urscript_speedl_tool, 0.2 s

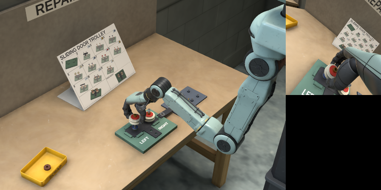R -20 1293 1480, -1 100 1, -74 -2 67, 50, tips 20 21 148, 31 90 150, 8 90 150, -14 52 68. Base. Camera 1390, 1 62 79, 100 -1 0

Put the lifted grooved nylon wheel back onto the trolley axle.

speedl(in_tool([0.000, 0.001, 0.023, 0.00, 0.00, 0.00]), a=5)
rq_move(177)
set_thumb([0.000, 0.000, 0.000])
set_index([0.000, 0.000, 0.000])
set_middle([0.000, 0.000, 0.000])
set_ring([0.000, 0.000, 0.000])
set_base([0.000, 0.000, 0.00])
